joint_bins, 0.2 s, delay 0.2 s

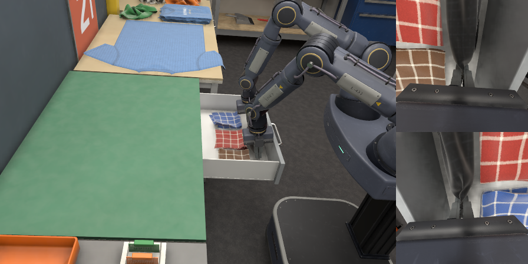R joints 1 67 -30 97 12 28 -114, 395 -308 633, -22 0 -98, 98 0 -22, 4. L joints -35 85 -5 76 -7 40 -48, 390 -102 633, -21 0 -98, -98 0 21, 3. Torso joints 475. Base. Camera 677 822 1443, -4 -79 -61, -100 -1 7

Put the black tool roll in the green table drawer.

128 128 128 128 128 128 128 42 128 129 128 127 128 128 128 39 128 128 128 128
